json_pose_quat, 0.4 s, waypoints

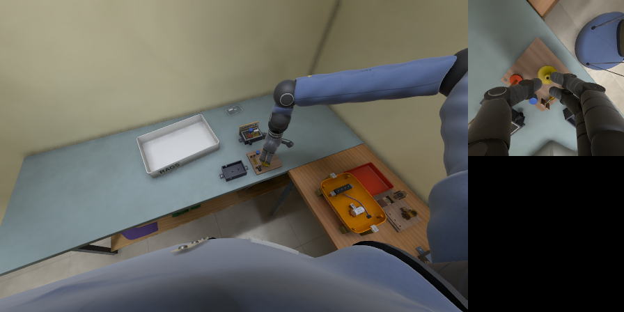R 602 -150 887, 0 1 -100, -90 43 0, 13, tips 0 -19 175, 15 17 177, -15 17 177. Base. Head 3 57. Camera 127 -3 1609, 55 3 -84, 5 -100 0
{"arm": {"position": [0.602, -0.150, 0.887], "rotation": [0.002, -0.535, 0.845, 0.004], "gripper": 0.013, "thumb": [0.000, -0.019, 0.175], "index": [0.015, 0.017, 0.177], "middle": [-0.015, 0.017, 0.177]}, "base": [0.000, 0.000, 0.000], "head": [0.045, 0.988]}

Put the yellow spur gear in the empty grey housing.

{"arm": {"position": [0.602, -0.144, 0.863], "rotation": [0.004, -0.535, 0.845, 0.004], "gripper": 0.021, "thumb": [0.000, -0.023, 0.176], "index": [0.015, 0.022, 0.178], "middle": [-0.015, 0.022, 0.178]}, "head": [0.048, 0.986]}
